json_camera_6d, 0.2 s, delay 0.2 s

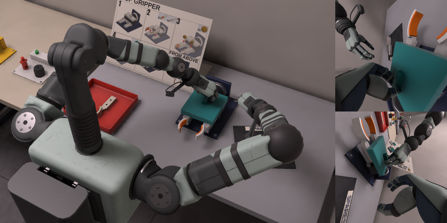R 282 -12 1413, 37 18 91, -64 -67 38, 44, tips 12 11 104, 20 68 105, 5 68 105, -8 34 55. L 151 -57 1509, 26 25 93, -86 -37 34, 11, tips 12 -24 105, 19 -48 104, 5 -47 104, -9 -36 47. Base. Camera 1173, -1 -68 -73
{"right": {"position": [0.282, -0.012, 1.413], "rotation": [-0.680, 0.721, 0.132, -0.636, -0.669, 0.384], "gripper": 0.044, "thumb": [0.012, 0.011, 0.104], "index": [0.020, 0.068, 0.105], "middle": [0.005, 0.068, 0.105], "ring": [-0.008, 0.034, 0.055]}, "left": {"position": [0.151, -0.057, 1.509], "rotation": [-0.431, 0.895, -0.118, -0.865, -0.372, 0.337], "gripper": 0.011, "thumb": [0.012, -0.024, 0.105], "index": [0.019, -0.048, 0.104], "middle": [0.005, -0.047, 0.104], "ring": [-0.009, -0.036, 0.047]}, "base": [0.000, 0.000, 0.000]}

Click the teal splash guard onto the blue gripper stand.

{"right": {"position": [0.283, -0.012, 1.415], "rotation": [-0.681, 0.721, 0.129, -0.636, -0.669, 0.385], "gripper": 0.044, "thumb": [0.012, 0.011, 0.104], "index": [0.020, 0.068, 0.105], "middle": [0.006, 0.068, 0.105], "ring": [-0.008, 0.034, 0.055]}, "left": {"position": [0.151, -0.062, 1.507], "rotation": [-0.443, 0.887, -0.129, -0.863, -0.383, 0.329], "gripper": 0.000, "thumb": [0.014, -0.041, 0.100], "index": [0.019, -0.043, 0.103], "middle": [0.005, -0.041, 0.102], "ring": [-0.009, -0.036, 0.047]}, "base": [0.000, 0.000, 0.000]}
